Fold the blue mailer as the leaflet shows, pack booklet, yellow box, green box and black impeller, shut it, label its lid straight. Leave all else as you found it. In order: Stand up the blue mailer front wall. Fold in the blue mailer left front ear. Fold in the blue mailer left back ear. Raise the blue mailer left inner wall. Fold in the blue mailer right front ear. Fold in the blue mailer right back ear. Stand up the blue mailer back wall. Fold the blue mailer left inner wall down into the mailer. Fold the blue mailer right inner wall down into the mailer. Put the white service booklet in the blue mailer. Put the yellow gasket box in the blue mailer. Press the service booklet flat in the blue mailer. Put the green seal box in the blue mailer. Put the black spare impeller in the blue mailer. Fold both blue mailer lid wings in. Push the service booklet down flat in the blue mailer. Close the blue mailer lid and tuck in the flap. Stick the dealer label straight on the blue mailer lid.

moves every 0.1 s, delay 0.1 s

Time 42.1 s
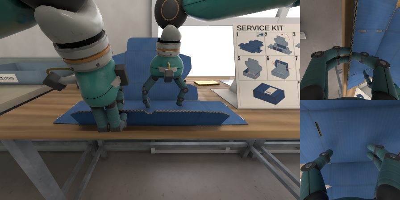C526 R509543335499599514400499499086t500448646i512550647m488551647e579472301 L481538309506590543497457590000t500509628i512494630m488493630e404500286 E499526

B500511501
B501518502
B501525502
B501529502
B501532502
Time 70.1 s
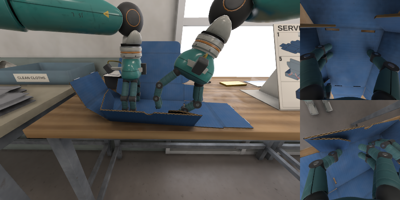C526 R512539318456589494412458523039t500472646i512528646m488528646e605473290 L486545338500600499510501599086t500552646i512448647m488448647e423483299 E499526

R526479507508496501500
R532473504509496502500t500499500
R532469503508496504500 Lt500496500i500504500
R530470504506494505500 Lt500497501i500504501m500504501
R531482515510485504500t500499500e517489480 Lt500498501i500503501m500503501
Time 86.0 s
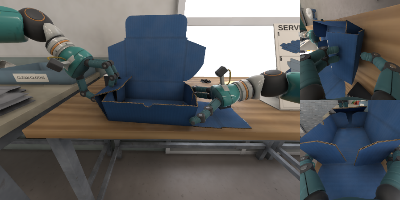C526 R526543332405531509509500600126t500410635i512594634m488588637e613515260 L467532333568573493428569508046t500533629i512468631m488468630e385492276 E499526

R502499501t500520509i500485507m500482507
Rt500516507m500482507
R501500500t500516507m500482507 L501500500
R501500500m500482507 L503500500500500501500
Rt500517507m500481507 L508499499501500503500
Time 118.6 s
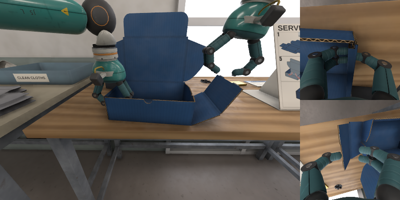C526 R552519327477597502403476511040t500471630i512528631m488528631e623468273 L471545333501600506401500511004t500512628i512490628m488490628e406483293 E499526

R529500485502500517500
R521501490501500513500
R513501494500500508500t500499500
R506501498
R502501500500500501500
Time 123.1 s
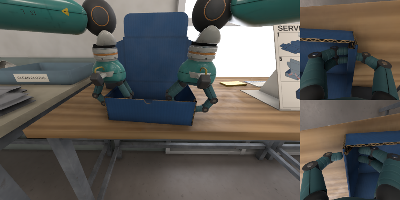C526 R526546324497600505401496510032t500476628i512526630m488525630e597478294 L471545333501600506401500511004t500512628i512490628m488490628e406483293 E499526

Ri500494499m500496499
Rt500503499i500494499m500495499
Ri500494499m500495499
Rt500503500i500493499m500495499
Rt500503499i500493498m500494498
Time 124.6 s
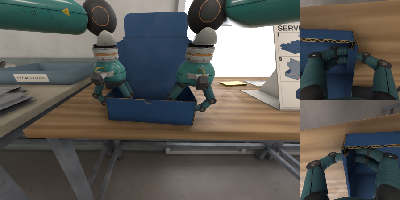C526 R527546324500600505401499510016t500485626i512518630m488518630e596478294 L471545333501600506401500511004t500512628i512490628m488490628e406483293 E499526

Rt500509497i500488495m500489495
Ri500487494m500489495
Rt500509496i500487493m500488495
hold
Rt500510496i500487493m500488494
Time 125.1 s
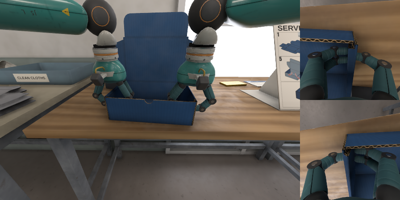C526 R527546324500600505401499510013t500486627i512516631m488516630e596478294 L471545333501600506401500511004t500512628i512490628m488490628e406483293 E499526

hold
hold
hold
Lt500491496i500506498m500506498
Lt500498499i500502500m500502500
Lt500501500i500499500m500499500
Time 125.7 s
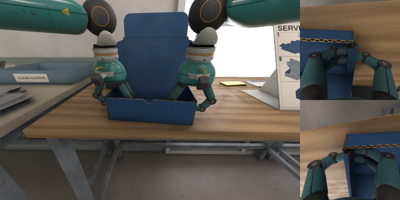C526 R527546324500600505401499510012t500486627i512516631m488516631e596478294 L471545333501600506401500511004t500512628i512490628m488490628e406483293 E499526

L500508500499501500500t500503500i500498500m500498500
L500503500t500504500i500496500m500496500
Rt500510496i500487493m500488494 L500498501t500505500i500494500m500494500
L500495501t500505501i500493501m500494501
L500493501i500495502m500495502
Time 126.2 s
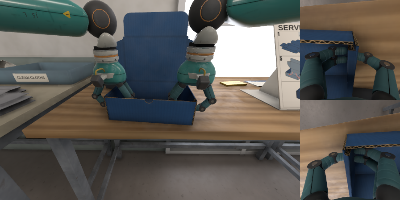C526 R527546324500600505401499510011t500487627i512515631m488515631e596478294 L471546333501600505401500512016t500518628i512484629m488485629e406483293 E499526

L500491501500499500500t500504502i500495502m500495502
L500489502499499500500t500503501i500496501m500495501
L501485502498500499500t500505501i500495501m500494501
L501482502498500499500t500503500i500497500m500497500
L500480502498500499500t500506500i500494500m500495500
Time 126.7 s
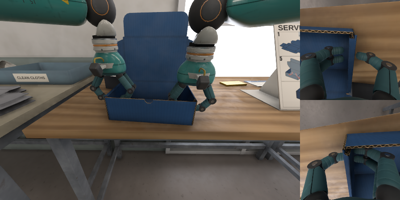C526 R527546324500600505401499510011t500487627i512515631m488515631e596478294 L471539334502600503401501511028t500524630i512478631m488478631e406480294 E499526

L501478502498500498500t500502500i500497500m500497500
L503479502497500496500t500506500i500494500m500494500
L505480502497500494500t500502500i500497500m500497500
L512481504497500489500t500506500i500494500m500494500
L519483506497500483500t500502500i500498500m500498500
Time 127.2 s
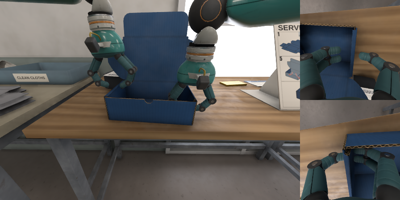C526 R527546324500600505401499510011t500487627i512515631m488515631e596478294 L474527335513599498401513511040t500529629i512472631m488472631e406476294 E499526

L525484506497499478500t500507504i500493504m500493504
L528484507497499475500t500502501i500498500m500498500
L527483507497500474500t500505505i500493506m500493506
L526483507498500474500t500504505i500495505m500495505
L525484507498499475500t500507509i500496507m500496507
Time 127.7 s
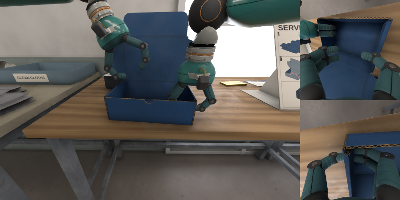C526 R527546324500600505401499510011t500487627i512515631m488514631e596478294 L490517339555584494417555509055t500536634i512464636m488464636e404483292 E499526

L525486508498498475500t500502503i500498503m500498503
L525488507499496475500t500505507i500498506m500498506
L525492507499495475500t500502502i500498503m500498503
L525494506499495475500t500507506i500493507m500493507
L524495506500494475500t500502502i500497503m500497503
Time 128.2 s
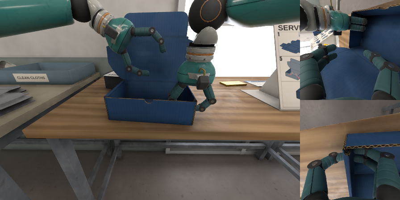C526 R527546324500600505401499510011t500487627i512515631m488514631e596478294 L504510343587550496450587503067t500543643i512459643m488459643e407498288 E499526

L524496506500494476500t500506503i500493504m500493504
L525498506499494478500i500496501m500496501
L528501505499496482500
L530505503499497488500i500499500
L534507502500498494500
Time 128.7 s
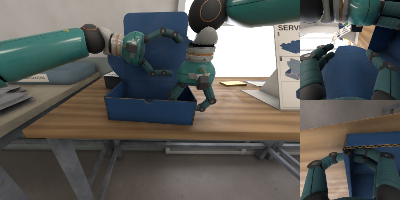C526 R527546324500600505401499510010t500487627i512514631m488514631e596478294 L519509346599516504484599499079t500549646i512452646m488452646e417513284 E499526

L534510501
L528511501
L520511501500500500500
Rt500510496i500487492m500489492 L511510500
L505509500
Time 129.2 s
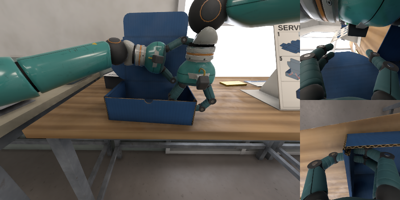C526 R527546324500600505401499510010t500487627i512514631m488514631e596478294 L532515346599514505486599499079t500549646i512452646m488452646e428515285 E499526

L502508500
L500505500
hold
Lt500504499
Lt500505499
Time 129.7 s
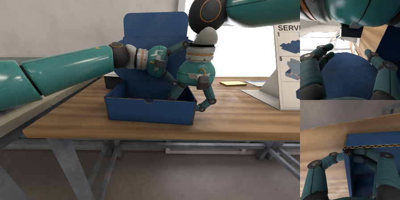C526 R527546324500600505401499510010t500487627i512514631m488514630e596478294 L532516346599514505486599499075t500545646i512452646m488452646e429516285 E499526

Lt500506499
Lt500507500
L500503500t500508500
L500505500t500509500
L500508500t500509500
L500511500t500510500
L500512500t500512500
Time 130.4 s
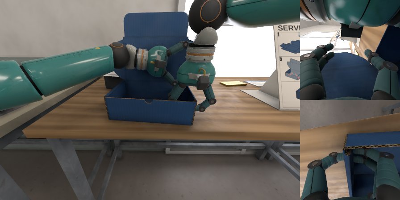C526 R527546324500600505401499510009t500487627i512513630m488513629e596478294 L532517346599514505486599499074t500544646i512452646m488452646e429516285 E499526

Rm500491495 L499512500t500514499
L498512500t500517499
L498512501t500519498
L498512501t500522498
Rt500510497i500489493m500491496 Lt500523498
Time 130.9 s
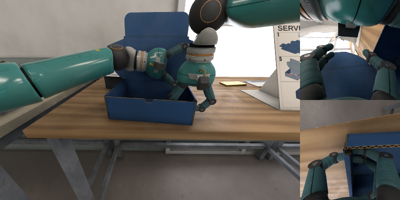C526 R527546324500600505401499510007t500488627i512512630m488512629e597478294 L532518346599514505486599499070t500540645i512452646m488452646e429516285 E499526

L499512500t500526498
Lt500527497
Lt500529496
Lt500530496
L500514501t500531495
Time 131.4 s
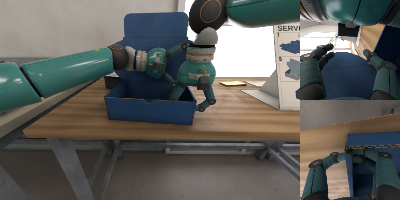C526 R527546324500600505401499510004t500489627i512511629m488511629e596478294 L532517347599514505486599499072t500542646i512452646m488452646e429516285 E499526

Rt500508497m500493496 Lt500531495
Rt500505499i500492495m500495497 Lt500532495
Rt500504500i500494496m500496498 L499516500t500533494
Rt500503500i500495496m500497498 Lt500533494
Rt500502500i500496497m500498498 L499516500t500534493
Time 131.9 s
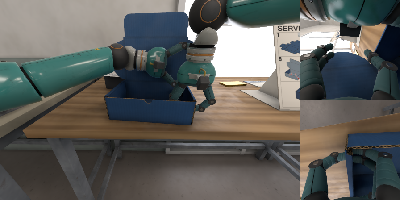C526 R527546324500600505401499510005t500489628i512510629m488511630e596478294 L532517347599514505486599499075t500544646i512452646m488452646e429516285 E499526

Rt500502500 Lt500535493
Rt500501500i500497498m500499499
L499515500t500533492
Lt500533492
Rt500503499
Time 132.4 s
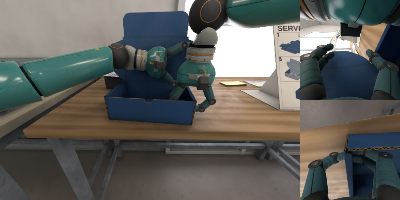C526 R527546324500600505401499510006t500488628i512510629m488511629e596478294 L532516347599514505486599500080t500550645i512452646m488452646e429516285 E499526

hold
Ri500498499m500499500 L499516500
Rt500501500i500499500 L499514500
Rt500499500i500501500m500501500 L499512500
R500501501500501500500t500497500i500502500m500502500 L499509500
Rt500496500i500504500m500504500 L499505500t500528493
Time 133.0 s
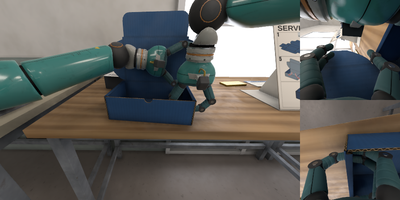C526 R527546324499600505401499511008t500486628i512512630m488512630e596478294 L532516347599514505486599500084t500553645i512452646m488452646e428516285 E499526

R500499501t500495501i500505500m500505500 L498501500t500526493
Rt500494500i500507500m500506500 L495498500t500522494
R501497500t500496501i500505501m500505501 L486495500t500517495
R501496500i500504501m500504501 L477493499t500510497
R501493500t500499501 L465491498501500503500t500503499
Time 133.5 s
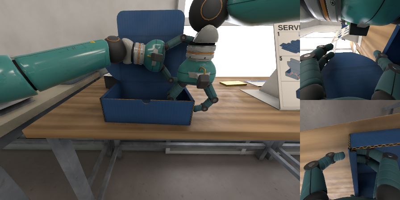C526 R527545324499600505401499511023t500480629i512519630m488520631e597477294 L528511346599514505486599499100t500570642i512452646m488452646e424514285 E499526

R501489500 L456490496505501507500t500497501
R501480500 L451491492512503514500t500485504
R501470499 L449495487518505521500t500481504e455472496
R504464497500507500500 L447497484522509527500t500483503
R508464495501515501500 L445499483525512531500
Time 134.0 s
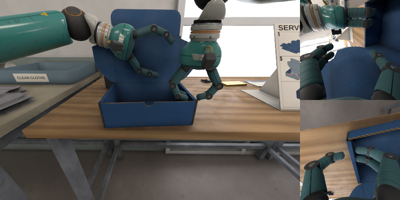C526 R528532323500600506401499515024t500479630i512520630m488520631e598471294 L501508341590542506458587526084t500554645i512452646m488452646e400502283 E499526

R514468492502525501500 L446500483524515533500t500495500
R518472490503533502500 L448500483522517533500t500498500
R519475489504536503500e521483486 L449500484519519532500
R519477489504535503500e519483486 L452501484516520530500
R514484491503527503500 L465501488510516522500
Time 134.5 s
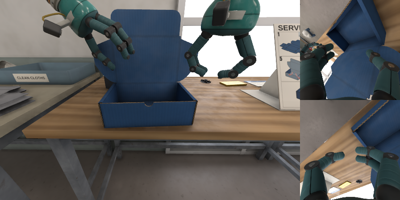C526 R537516318500599512425492566024t500479630i512520630m488520631e608462288 L472509332554584509436533569080t500550645i512452646m488452646e386480280 E499526

R509490495502517502500 L478501493505510514500
R504496498500508501500 L490501497502505507500
R501499500
L500500500
hold
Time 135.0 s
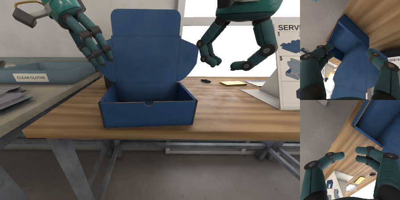C526 R540513317500599513437490577024t500479630i512520630m488520631e610460285 L465509330543590508440521577080t500550645i512452646m488452646e384476279 E499526

L500500500500500500500
hold
R499500499
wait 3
Lt500501500i500498500m500498500
Lt500507502i500492502m500492502
Lt500516502i500488502m500488502
Lt500519501i500479500m500479500
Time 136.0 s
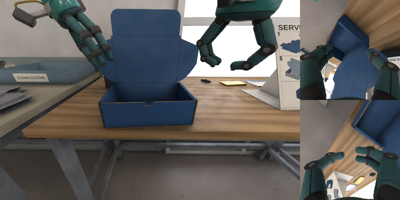C526 R539513317500599513437490577024t500479630i512520630m488520631e610460286 L465509330543590509440521577089t500554647i512447648m488447648e384476279 E499526

Lt500516499i500485499m500485499
Li500487498m500487498
Lt500507498
hold
Lt500502499
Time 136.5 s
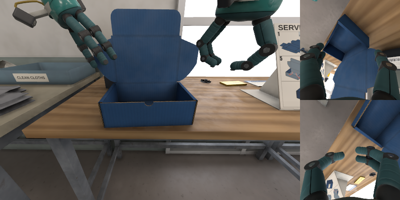C526 R539513317500599513437490577024t500479630i512520630m488520631e610460286 L465509330543590509440521577126t500574646i512427647m488427647e384476279 E499526

Rt500498502i500502502m500502502
Rt500490510i500513511m500513511
Rt500470517i500533517m500533517
Rt500456514i500542514m500542514 Lt500501500
Rt500458506i500537506m500537506
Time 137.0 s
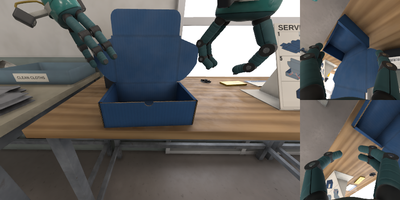C526 R539513317500599513437490577063t500461644i512540645m488541645e610460286 L465509330543590509440521577126t500574645i512427646m488427646e384476279 E499526

Rm500521500
Rt500487498i500513498m500513498
hold
hold
R500496500501500500500 L500496500
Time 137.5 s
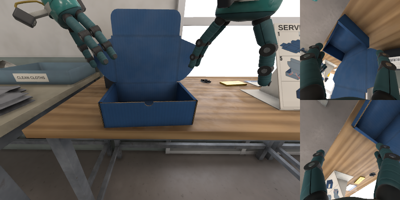C526 R539513317500599513437490577126t500425646i512573647m488573647e610460286 L465509330543590509440521577126t500575645i512427646m488427646e384476279 E499526

R500487500i500501500e499499498 L500486500501500500500e502490498
R500476500502500500500e497496495 L500476500502500500500e504479495
R500471500e496490493 L501470500502500500500e505471492
R501476499e495489492 L500476499e506474492
R501481500e494490491 L500481500e506476492
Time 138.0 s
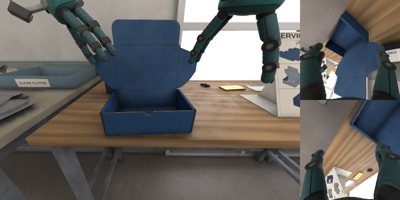C526 R539511316500599516437488577126t500425646i512574647m488574647e609465282 L466507329543590511440519577126t500575645i512427646m488427646e386475276 E499526

R500491500499500499500e493494490 L500492501499500500500e507481491
R500502500498500500500e494504493 L500504500498500500500e507491493
R500506500498500500500e497507497 L500507500498500500500
hold
hold
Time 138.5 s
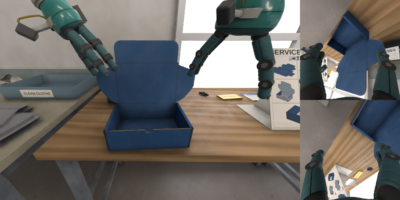C526 R540519315501599513437491577126t500425646i512574647m488574647e606476278 L466515328543590508440522577126t500575645i512427646m488427646e389480272 E499526

hold
R508496497500503500500
R517494494500507501500t500501500m500499500
R531491490499511502500t500505501i500497501m500497501
R544488487499515502500t500501500i500499500m500499500
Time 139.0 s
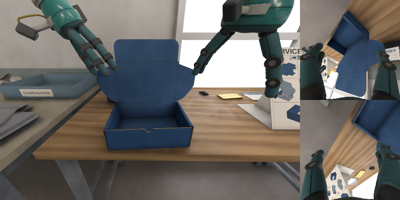C526 R545517313501599513442490581126t500425646i512574647m488573647e612473273 L466514328543590508440522577126t500575645i512427646m488427646e389480272 E499526

R551485485499518502500t500503501i500497501m500498501
R553484483498519502500t500501499i500498499m500498499
R554484483498520502500t500501500i500499500m500499500
R554484484498520502500t500505501i500497501m500497501
R553484484498519502500t500501500i500499500m500500499
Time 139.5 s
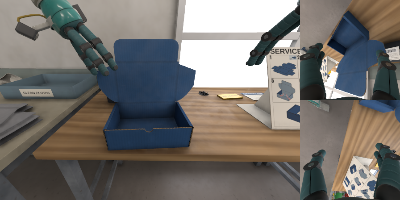C526 R573509305501599510474491596125t500429646i512571647m488571647e630463250 L466514328543590508440522577126t500575645i512427646m488427646e389480272 E499526

R554484483498520502500t500504501i500496501m500497501
R554485483498519502500t500498499i500501499m500502499
R554484484498519501500t500502500i500499500m500499500
R554484484498519501500t500499499i500500499m500499499
R554484484498520501500t500501500i500499500m500499500
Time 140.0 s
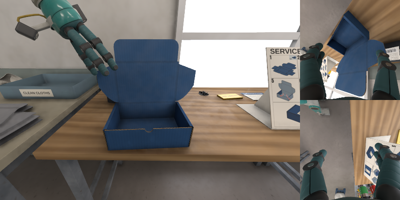C526 R602500296500600506510494599120t500432647i512569647m488569647e635445223 L466514328543590508440522577126t500575645i512427646m488427646e389480272 E499526

R554484483498520501500t500501499i500499499m500499499
R554485483498519501500t500501500i500499500m500499500
R554485483499519501500t500505501i500497501m500496501e493484479
R553485484498519500500t500501500i500500499m500499500
R551485484498519500500t500502501i500497501m500497501
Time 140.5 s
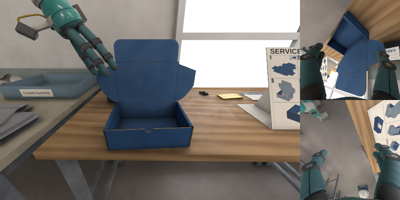C526 R632492287499600503546498589115t500434647i512566647m488566647e631434210 L466514328543590508440521577126t500575645i512427646m488427646e389480272 E499526

R548486485498518500500t500500499i500499499m500499499
R536490489499513500500t500501500i500499500m500499500
R523494493499508499500t500504501i500497501m500497501
R510497497499504499500t500500499i500499500m500499500
Rt500503500i500497500m500497500
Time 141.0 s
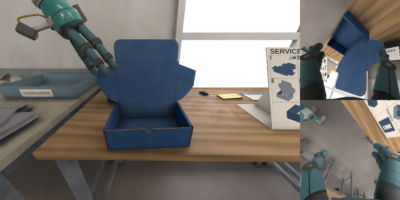C526 R651486281500600501566500575110t500437647i512564647m488564648e631433209 L466514328543590508440521577126t500575645i512427646m488427646e389480272 E499526

R500500500t500499499i500501499m500501499
Rt500498499
hold
B500499502
B500496504
B500492507
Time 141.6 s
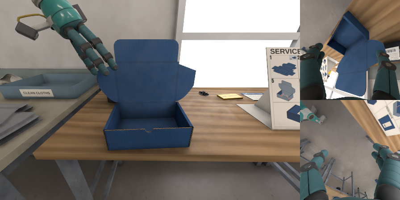C526 R652486281500600500567500575112t500435645i512564647m488564647e631433209 L466514328543590508440521577126t500575645i512427646m488427646e389480272 E499526

B500489510
B499487513
B499484515
B500481518
B500479520
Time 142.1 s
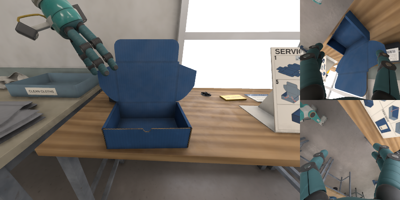C526 R652486281500600500567500575112t500435645i512564647m488564647e632433210 L466514328543590508440521577126t500575645i512427646m488427646e389480272 E499526

B500477523
B499474525
B499471528
B500470529
B500468531
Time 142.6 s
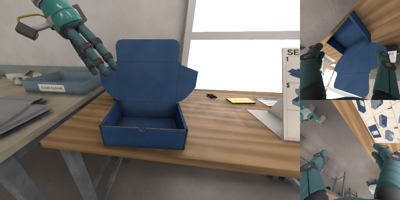C526 R652486281500600500567500575112t500435645i512564647m488564647e632433211 L466514328543590509440521577126t500575645i512427646m488427646e390480271 E499526

B500466533
B500465534
B500463536
B499462537
B499461537
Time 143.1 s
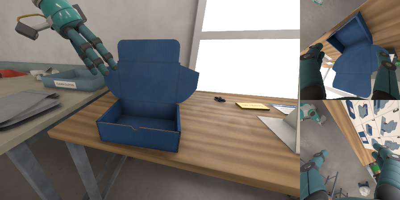C526 R652486281500600500567500575112t500435645i512564647m488564647e633433211 L466514328543590509440521577126t500575645i512427646m488427646e390480271 E499526

B500461538
B500461538
B500460538
B500460538
B500461538
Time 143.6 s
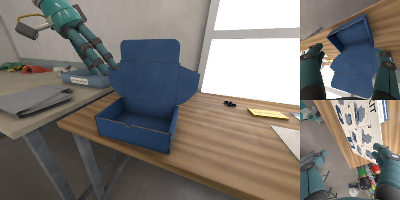C526 R652486281500600500567500575112t500435645i512564647m488564647e633433211 L466514328543590508440521577126t500575645i512427646m488427646e390480271 E499526

B500462537
B500462537
B500463536
B500465534
B500466533
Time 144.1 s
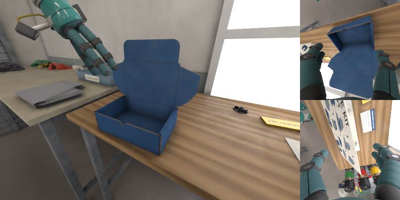C526 R652486281500600500567500575112t500435645i512564647m488564647e632433211 L466514328543590509440521577126t500575645i512427646m488427646e389480271 E499526

B499467531
B499469530
B500471528
B500474526
B500476523
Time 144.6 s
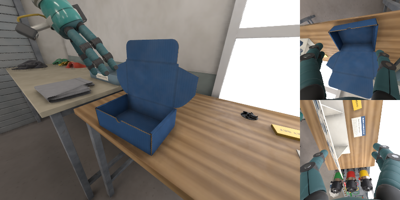C526 R652486281500600500567500575112t500435645i512564647m488564647e632433210 L466514328543590509440521577126t500575645i512427646m488427646e389480271 E499526

B499478521
B499481519
B500484516
B500486513
B500489510
